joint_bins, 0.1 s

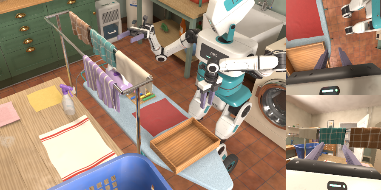R joints 17 41 32 128 -112 53 1, 514 -363 1234, 93 30 19, 32 -95 -7, 81. L joints 144 35 -129 112 -50 76 139, 389 170 1017, 0 0 -100, -99 12 0, 44. Torso joints 307. Base. Camera 1405 846 2102, -49 -58 -66, -76 65 -1

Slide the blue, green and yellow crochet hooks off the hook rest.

133 129 120 132 115 130 135 161 128 128 128 128 128 128 128 88 128 128 128 128
